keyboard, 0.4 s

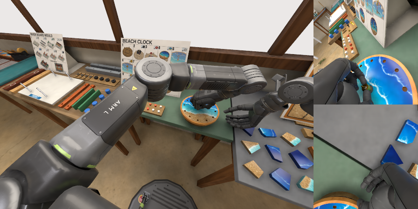R 304 422 286, -75 56 36, 50 83 -24, 21, tips 15 29 124, 21 65 126, 4 65 126, -12 65 122, -27 67 109. L 183 416 329, 0 100 0, 93 0 -37, 4, tips 18 -33 106, 19 -60 108, 7 -44 67, -10 -42 59, -21 -40 53. Base. Camera 1252, -5 75 65, 100 7 0

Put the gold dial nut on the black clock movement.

L> f5 x4
